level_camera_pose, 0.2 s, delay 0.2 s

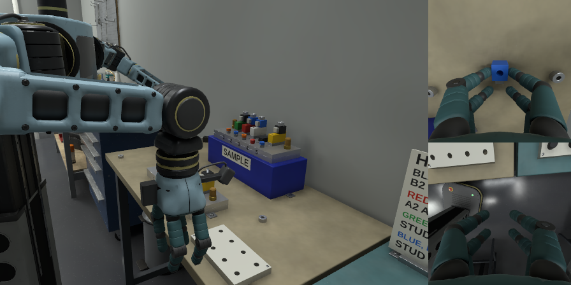R -47 297 384, 0 100 0, 47 0 -88, 32, tips 19 -24 131, 19 24 131, -19 24 131, -19 -24 131. L -160 411 1193, 0 100 0, -34 0 94, 24, tips 19 20 131, 19 -20 131, -19 -19 131, -19 19 130. Base. Camera 1288, 1 30 95, 100 -2 0
R488574346500600500547500412032t500500500i500500500m500500500r500500500 L460603548500600500466500594024t500500500i500500500m500500500r500500500 B500500500

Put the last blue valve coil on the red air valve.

R488574346500600500547500412031 L460602547500600500468500595007t500491498i500513496m500512496r500487496
